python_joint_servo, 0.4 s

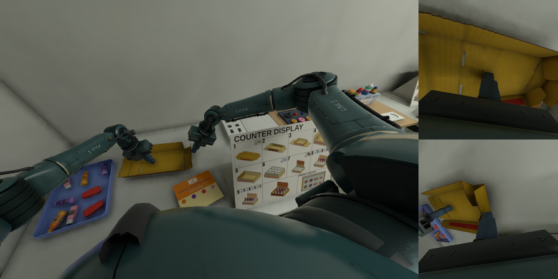R joints 85 41 -113 90 -79 40 -122, 500 -134 66, 12 42 -90, -26 -86 -43, 0. L joints 67 13 -88 47 -84 66 12, 559 62 15, -8 -33 -94, -27 -90 33, 0. Torso joints 445. Base. Head -24 47. Camera 99 -33 573, 62 -28 -73, -41 -91 0
right.servo_j([1.479, 0.708, -1.981, 1.571, -1.384, 0.705, -2.121])
right.gripper.move(0.000)
left.servo_j([1.178, 0.228, -1.539, 0.814, -1.469, 1.160, 0.212])
left.gripper.move(0.000)
torso.move(0.445)
base.move(0.000, 0.000, 0.000)
head.move(-0.420, 0.822)

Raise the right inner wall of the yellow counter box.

right.servo_j([1.497, 0.645, -1.989, 1.539, -1.363, 0.705, -2.094])
left.servo_j([1.163, 0.211, -1.542, 0.782, -1.471, 1.149, 0.196])
head.move(-0.418, 0.821)
